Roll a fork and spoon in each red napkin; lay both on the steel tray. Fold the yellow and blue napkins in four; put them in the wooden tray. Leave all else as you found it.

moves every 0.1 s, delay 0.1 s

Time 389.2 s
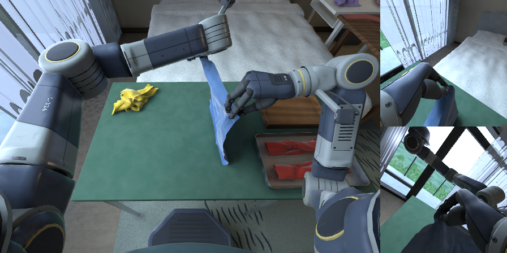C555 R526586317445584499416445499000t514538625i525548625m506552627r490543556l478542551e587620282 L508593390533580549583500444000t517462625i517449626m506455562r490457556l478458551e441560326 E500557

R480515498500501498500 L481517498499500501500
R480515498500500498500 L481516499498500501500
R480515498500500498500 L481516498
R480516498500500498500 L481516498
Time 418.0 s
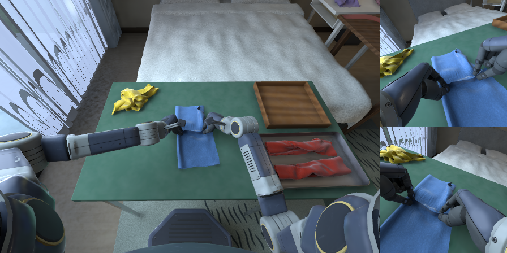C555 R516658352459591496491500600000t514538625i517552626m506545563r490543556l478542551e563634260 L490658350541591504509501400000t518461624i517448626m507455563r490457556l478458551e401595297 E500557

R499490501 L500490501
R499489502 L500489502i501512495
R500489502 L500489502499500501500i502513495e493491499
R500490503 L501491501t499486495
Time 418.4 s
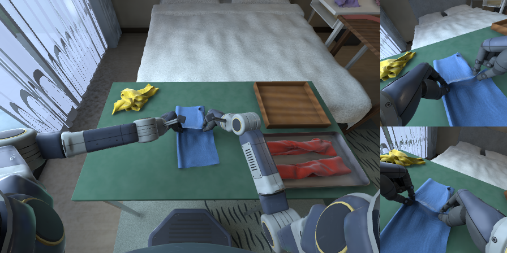C555 R517652352459591497491500600000t514538625i516553626m506545563r490543556l478542551e564633262 L490653350540591504509501400000t518461625i517447626m507455563r490457556l478458551e400592298 E500557

R499492502 L501492501
R499495502 L501494502
R499497502 L500497502
R499499502
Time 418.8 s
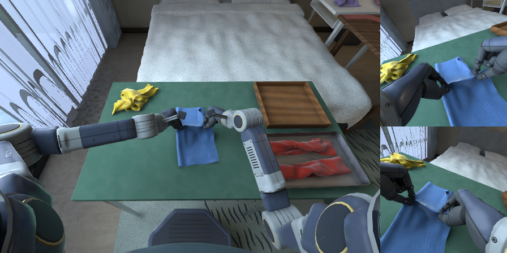C555 R516649352459591496491500600000t514538625i516553626m506545563r490543556l478542551e565633264 L490649350540591504509500400000t518461625i517447626m507455563r490457556l478458551e399590299 E500557

L500502502
hold
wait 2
R500499502 L501499501
R500495502501500500500 L501495501501500500500
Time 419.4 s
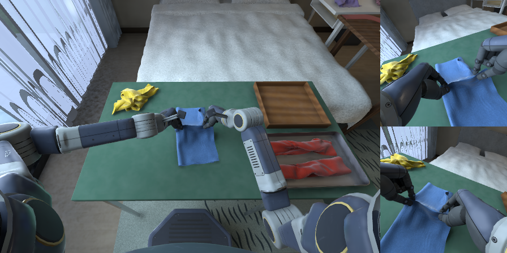C555 R516648352459591496490500600000t514538625i516553626m506545563r490543556l478542551e565633264 L490649350540591504509500400000t518461625i517447626m507455563r490457556l478458551e399590299 E500557

R500490501502500500500 L500490502502500500500
R499487501502500500500 L500486502502500500500e492494495
R500483502503500500500 L500483501502500501500e492491497
R500480502503500500500 L500481501503500501500e492492496
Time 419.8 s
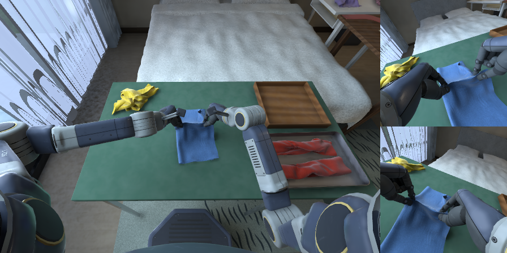C555 R516643352459591499491497600000t514538625i516553626m506545563r490543556l478542551e565633265 L490643350540591507509503400000t518461625i517447626m507455563r490457556l478458551e398587299 E500557

R500479501503500500500 L500479501503500500500e491492495
R500479501503499500500 L500479502503500500500e491491496
R500480501503499500500 L500480501503501500500e492491496
R500480502503500500500 L500479501503501500500e493491496
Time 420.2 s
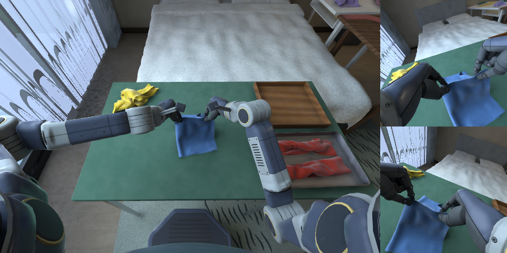C555 R517633352459591504491492599000t514539625i516553626m506545563r490543556l478542551e567632268 L490633350540591511509508401000t518461625i517447626m507455563r490457556l478458551e396583300 E500557

R500479501503500500500 L500479501503500500500e494491497
R500479501503500500500 L501479501503500500500e495491498
R500480501503500500500 L501480501503500500500e495491498
R500479502503500500500 L500479502503500500500e495490498
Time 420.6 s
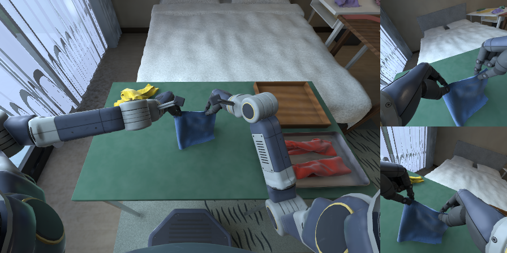C555 R517623352459591509491487599000t514539625i516553626m506545563r490543556l478542551e568631272 L490623349540590516509513401000t518461625i517447626m507455563r490457556l478458551e395579300 E500557

R500479502503500500500 L500479502503500500500e495489499
R500480502503499500500 L500480502503500500500e496489499
R500482501503499500500 L501482501503500500500e496490499
R500484501503500500500 L500484501503500500500
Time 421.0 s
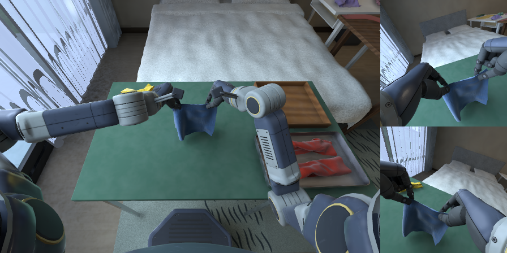C555 R517613352459590513491482598000t514539625i516553626m506545563r490543556l478542551e570629278 L490613349540589520509518402000t518461625i517447626m507455563r490457556l478458551e395575301 E500557

R500489502 L500488501
R500492502501500500500 L500492502501500500500
R500497502
hold
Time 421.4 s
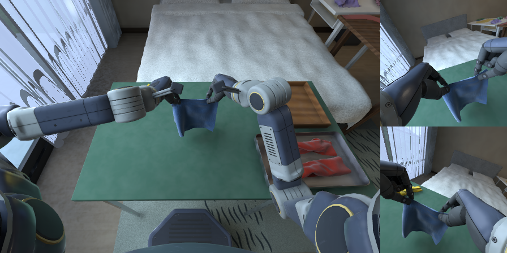C555 R517608351459590516491479597000t514539625i516553626m506545563r490543556l478542551e571627280 L489608349540589523509521403000t518461625i517447626m507455563r490457556l478458551e394573301 E500557

hold
R501501502
hold
hold
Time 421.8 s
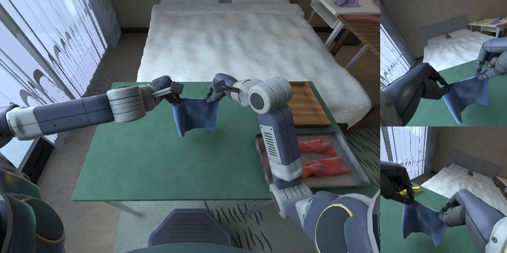C555 R517608351459590515491479597000t514538625i516553626m506545563r490543556l478542551e571627281 L489608349540589523509521403000t518461625i517447626m507455563r490457556l478458551e394574301 E500557

hold
hold
hold
R500502502
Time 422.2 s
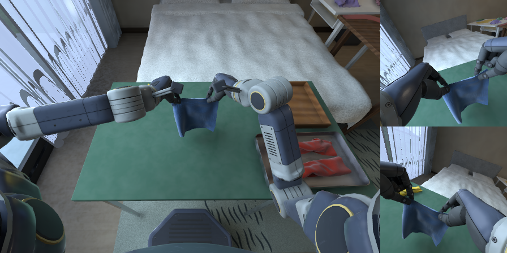C555 R517608352459590516491479597000t514538625i516553626m506545563r490543556l478542551e571627281 L489608349540589523509521403000t518461625i517447626m507455563r490457556l478458551e394574301 E500557

hold
hold
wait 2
R504501501 L505501501
R510501501500499500500 L510500499
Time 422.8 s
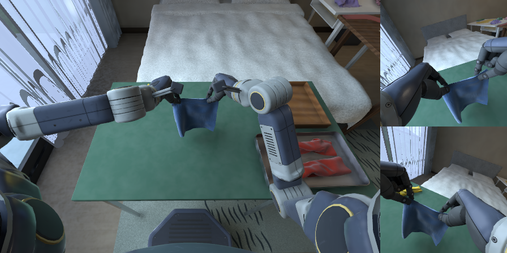C555 R518608351459590515491479597000t514539625i516553626m506545563r490543556l478542551e571627280 L490608349540589523509521403000t518461625i517447626m507455563r490457556l478458551e395574301 E500557

R516500500500498500500 L516500498499498500500
R519500499499497500500 L521500497e521498519
R523500498499497500500 L525500496499497501500e526497524
R527499498499497500500 L528500495499497501500e533497526
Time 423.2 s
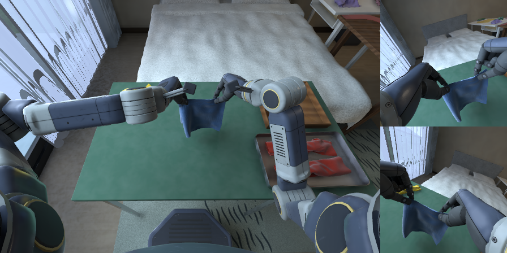C555 R526607350459590514488480597000t514539625i516553626m506545563r490543556l478542551e573628278 L498607347539589523512520403000t518461625i517447626m507455563r490457556l478458551e403574309 E500557

R528499498499497500500 L529500494499497500500e536499524
R528499498499497500500 L529499494499497500500e537497523
R528499497499497500500 L529499494499497500500
R528499498499497500500 L529500494499498500500
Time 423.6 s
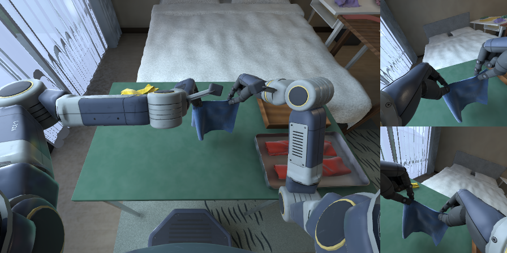C555 R538606348458590511484481597000t514539625i516553626m506545563r490543556l478542551e576628276 L511606344538589524517519403000t518461625i517447626m507455563r490457556l478458551e418575318 E500557

R528499498499497500500 L529500495499498500500
R527499498498497499500 L529500494499497500500e544494515
R527499498498497500500 L529500494499497500500e544491513
R528499498499497500500 L529499494499498500500
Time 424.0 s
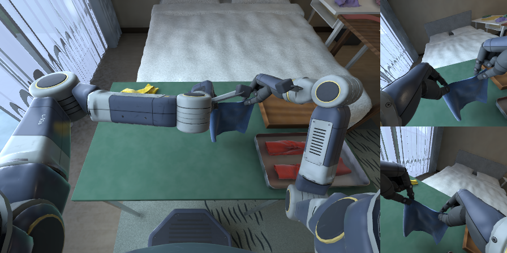C555 R550605347458590507479483596000t514539625i516553626m506545563r490543556l478542551e580626276 L523605341537589524520518404000t518461625i517447626m507455563r490457556l478458551e433574324 E500557

R527499498499497500500e511498491 L528499494499498500500
R527499498499497500500e512497492 L528500494499497500500
R527499498499497500500e511497493 L529499494499497500500
R527499498499497500500e511497494 L529499494499497500500
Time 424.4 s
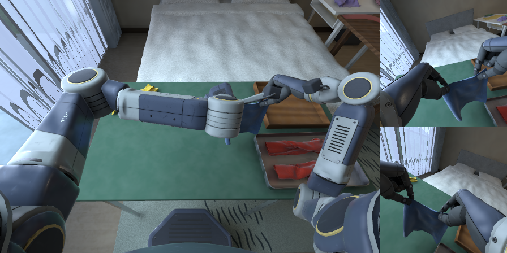C555 R562605345458591504475484595000t514539625i516553626m506545563r490543556l478542551e585624275 L536604338536590525524517404000t518461625i517447626m507455563r490457556l478458551e449574325 E500557

R528498498499498500500 L528500494499497500500
R528498498499498500500 L528500494499497500500
R527499498499497500500 L528499494499498500500
R526499498499497500500e516494491 L527499494499498500500e540492492
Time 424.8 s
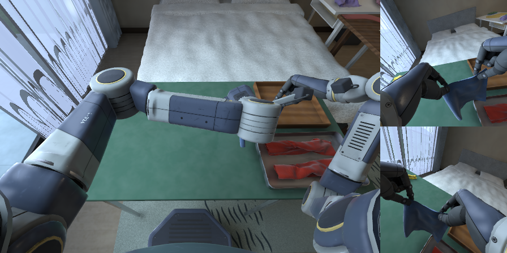C555 R574603343458591502471485595000t514538625i516553626m506545563r490543556l478542551e590621276 L548603335535590525528515405000t518461625i517447626m507455563r490457556l478458551e463573324 E500557

R524499498499497500500e519493487 L525500495499498500500e537491491
R521499499499498500500e519492485 L522500496499498500500e533492491
R515499500e514494486 L516500497499498499500
R510499500500499500500e510497487 L511500498
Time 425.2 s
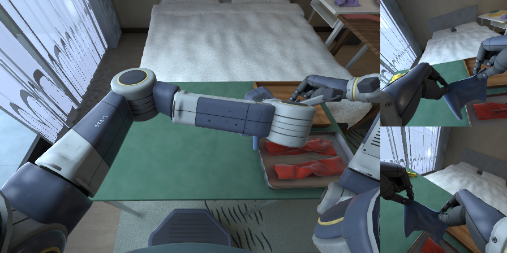C555 R583603342458591499469486594000t514538625i516553626m506545563r490543556l478542551e597617273 L557603333534591525531514406000t518461625i517447626m507455563r490457556l478458551e473571322 E500557

R505500501
hold
hold
L500502502
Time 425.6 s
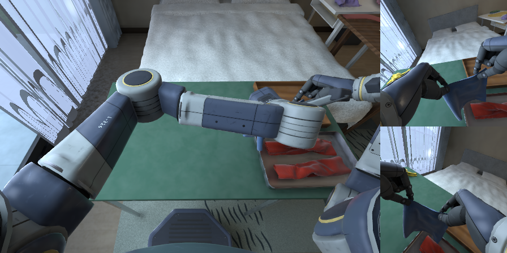C555 R585602341458591499468486594000t514538625i516553626m506545563r490543556l478542551e599616273 L559602333535590525532514406000t518461625i517447626m507455563r490457556l478458551e475571321 E500557

hold
hold
hold
R499500502
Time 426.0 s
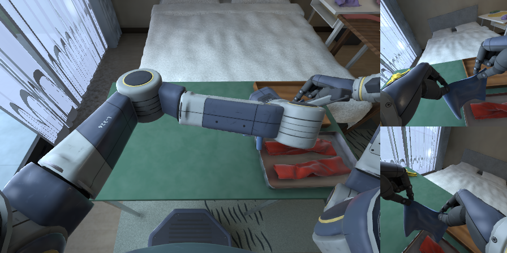C555 R585602341458591499468486594000t514538625i516553626m506545563r490543556l478542551e599616273 L559602333535590525532514406000t518461625i517447626m507455563r490457556l478458551e475571321 E500557

hold
hold
hold
hold
B502500498
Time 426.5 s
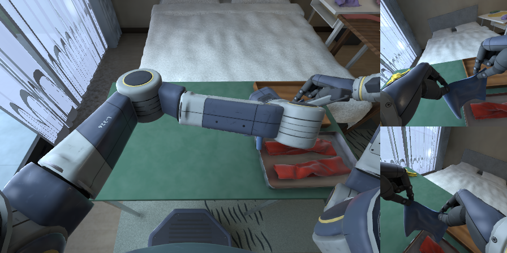C555 R585602341458591499468486594000t514538625i516553626m506545563r490543556l478542551e599616273 L559602333535590525532514406000t518461625i517447626m507455563r490457556l478458551e475571321 E500557

B510498490
B522495478
B534493467
B543491457
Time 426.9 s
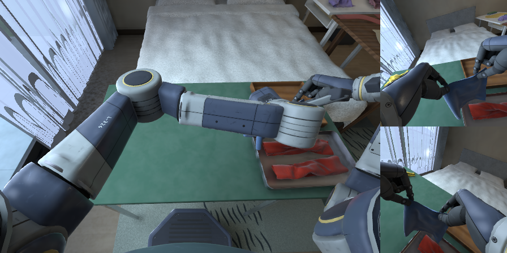C555 R585602343458591500468485594000t514538625i516553626m506545563r490543556l478542551e601616276 L559602334535590525531514406000t518461625i517447626m507455563r490457556l478458551e477571326 E500557

B550488451
B553487447
B552488448
B550489449
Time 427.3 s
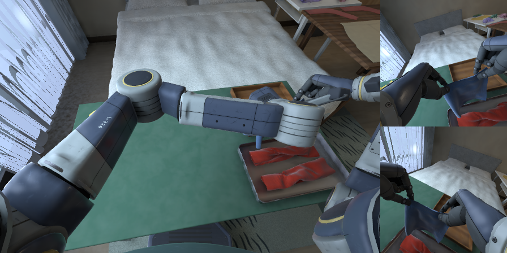C556 R584603341458591499468486594000t514539625i516553626m506545563r490543556l478542551e598617271 L558603332534591524532513406000t518461625i517447626m507455563r490457556l478458551e475571322 E500557

B544490456
B531493469
B519497483
L505500492501500501500 B508500495
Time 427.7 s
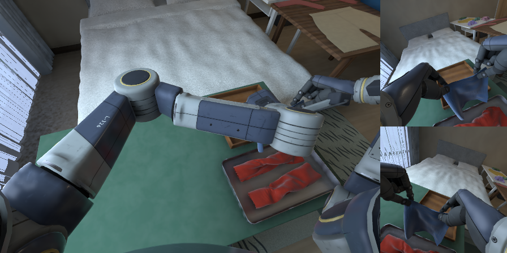C557 R583602335458591499468486594000t514539625i516553626m506545563r490543556l478542551e598618262 L557603326535590524532513406000t518461625i517447626m507455563r490457556l478458551e476571313 E500557

R510502494500500501500 L509501493
hold
hold
hold
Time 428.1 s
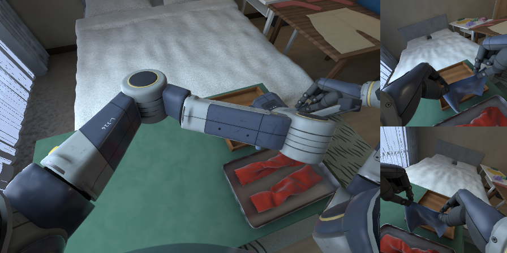C557 R585602334457590499468486594000t514539625i516553626m506545563r490543556l478542551e598618263 L559603325534591525532514406000t518461625i517447626m507455563r490457556l478458551e477571313 E500557

R496501502
hold
hold
R500500498
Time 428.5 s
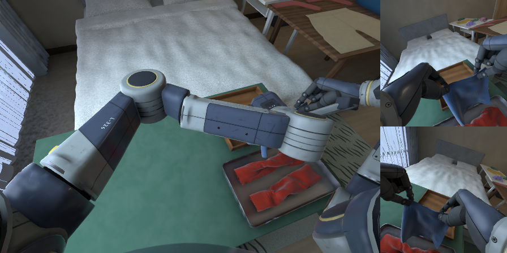C557 R585603334458591499468486594000t514539625i516553626m506545563r490543556l478542551e599618262 L559603326534591525532514406000t518461625i517447626m507455563r490457556l478458551e477571312 E500557

hold
hold
hold
hold
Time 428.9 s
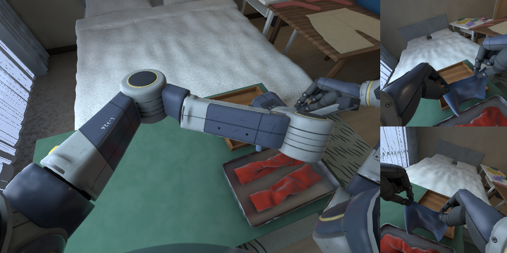C557 R585602334458591499468486594000t514539625i516553626m506545563r490543556l478542551e598618263 L559603325534591525532514406000t518461625i517447626m507455563r490457556l478458551e477571312 E500557

hold
hold
hold
hold
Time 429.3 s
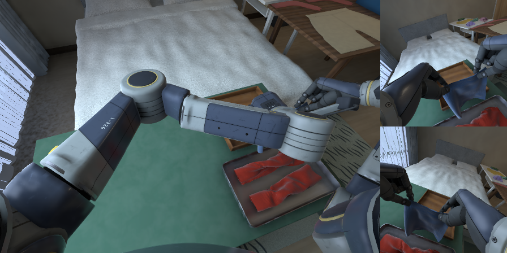C557 R585602334458591499468486594000t514539625i516553626m506545563r490543556l478542551e598618263 L559603325534591525532514406000t518461625i517447626m507455563r490457556l478458551e477571312 E500557

hold
hold
hold
hold
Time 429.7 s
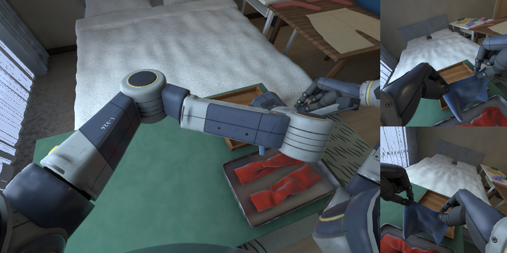C557 R585602334458591499468486594000t514539625i516553626m506545563r490543556l478542551e598618263 L559603325534591525532514406000t518461625i517447626m507455563r490457556l478458551e477571312 E500557

hold
hold
hold
hold
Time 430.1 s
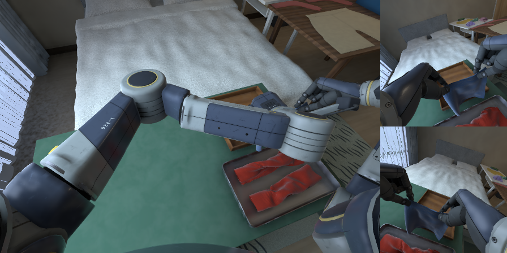C557 R585602334458591499468486594000t514539625i516553626m506545563r490543556l478542551e598618263 L559603325534591525532514406000t518461625i517447626m507455563r490457556l478458551e477571312 E500557

hold
hold
hold
hold
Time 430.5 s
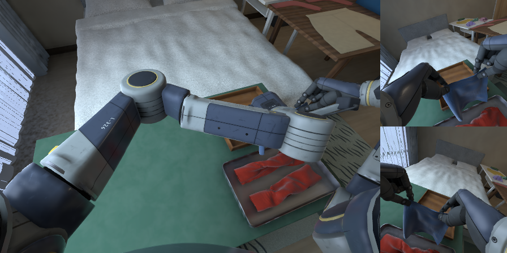C557 R585602334458591499468486594000t514539625i516553626m506545563r490543556l478542551e598618263 L559603325534591525532514406000t518461625i517447626m507455563r490457556l478458551e477571312 E500557

hold
hold
hold
hold
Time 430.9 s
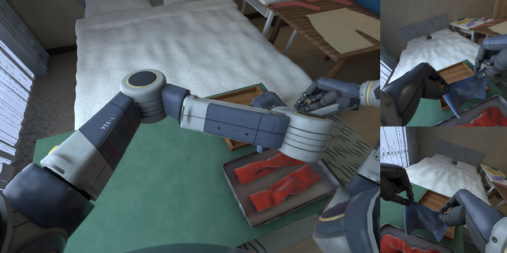C557 R585602334458591499468486594000t514539625i516553626m506545563r490543556l478542551e598618263 L559603325534591525532514406000t518461625i517447626m507455563r490457556l478458551e477571312 E500557

hold
hold
R499503499 L499504499
R499510499e502507502 L499511499e501507500
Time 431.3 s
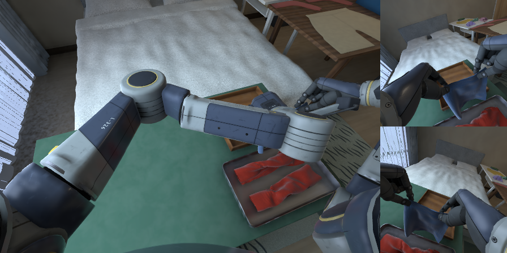C557 R585603334458591499468486594000t514539625i516553626m506545563r490543556l478542551e598618263 L559603325534591525532514406000t518461625i517447626m507455563r490457556l478458551e477571312 E500557

R499518499e503516502 L499518499e501515500
R499522499e503519502 L499521499e501520500
R499519499e504517502 L499519499e501518500
R499513499e504511503 L499513499e501511500
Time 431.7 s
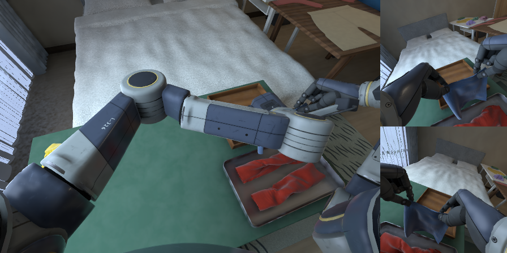C557 R585603334458591499468486594000t514539625i516553626m506545563r490543556l478542551e598619262 L559603325534591525532514406000t518461625i517447626m507455563r490457556l478458551e477573312 E500557

hold
hold
hold
hold
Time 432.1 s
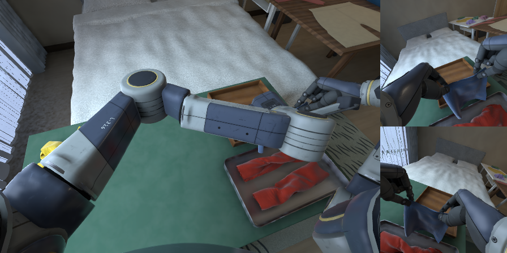C557 R585602335458591499468486594000t514539625i516553626m506545563r490543556l478542551e598617263 L559603325534591525532514406000t518461625i517447626m507455563r490457556l478458551e477571312 E500557

hold
R499501499
hold
R500501498 L499502498
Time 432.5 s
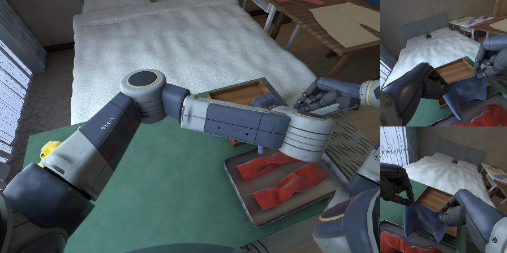C557 R585603334458591499468486594000t514539625i516553626m506545563r490543556l478542551e598618263 L559603326534591525532514406000t518461625i517447626m507455563r490457556l478458551e477571312 E500557

R501502497499500499500e507496497 L501503497499500500500
R502503496e509494494 L503503496498500500500
R504504495499500498500e509494494 L504504495498500500500
R505505494498500498500e508495495 L504505494498500500500
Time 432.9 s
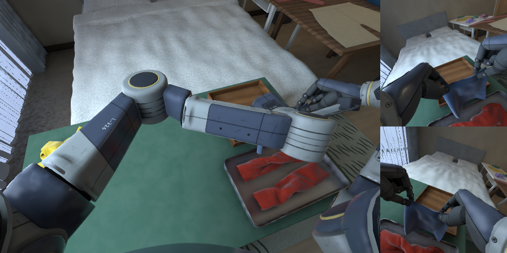C557 R586603334459591498468488594000t514539625i516553626m506545563r490543556l478542551e600617260 L560604325534591523532512406000t518461625i517447626m507455563r490457556l478458551e479572312 E500557

R505506494498500498500e509494494 L505505494497499500500
R504505494498500498500e508494494 L505505495497499501500
R504504495498500498500e508494495 L504505495498500501500
R503504496 L503504496498500500500
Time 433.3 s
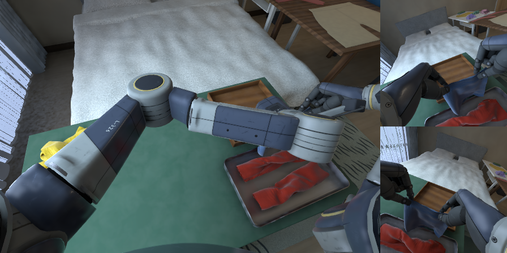C557 R588606331461592495467492594000t514539625i516553626m506545563r490543556l478542551e603615257 L563606323533592520533509406000t518461625i517447626m507455563r490457556l478458551e481572310 E500557

R501503497499500499500 L501502497
R500502498 L500501498
hold
hold
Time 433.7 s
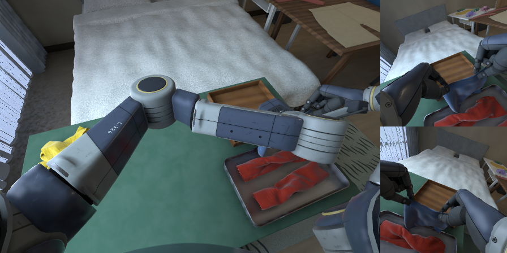C557 R590607331462592494467493594000t514539625i516553626m506545563r490543556l478542551e603615257 L564607322533593518533507406000t518461625i517447626m507455563r490457556l478458551e482573310 E500557

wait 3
R499500497 L498500497
R498499496 L497499496
hold
hold
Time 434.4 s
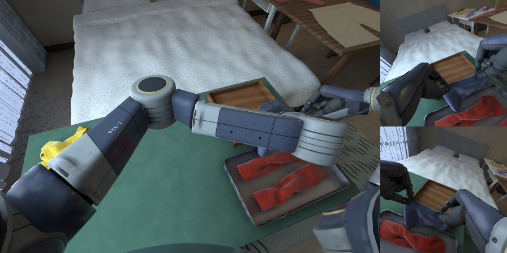C557 R589606330462592494467493594000t514539625i516553626m506545563r490543556l478542551e603615256 L563606321533593518533507406000t518461625i517447626m507455563r490457556l478458551e482573310 E500557

hold
hold
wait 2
R498501502 L498501503
R497502506 L497501507
